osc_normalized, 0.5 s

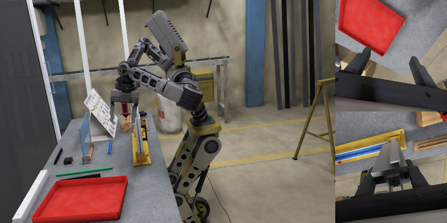R 316 -154 995, -1 1 -100, 1 -100 -1, 56. L 364 402 1063, 21 14 -97, -96 -16 -23, 78. Base. Camera 282 1525 1436, -9 -95 -31, -99 12 -8

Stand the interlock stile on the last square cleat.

[0.002, 0.002, -0.174, 0.000, 0.000, 0.000, 0.16, -0.002, 0.000, -0.001, 0.000, 0.000, 0.000, -0.43, 0.000, 0.000, 0.000]
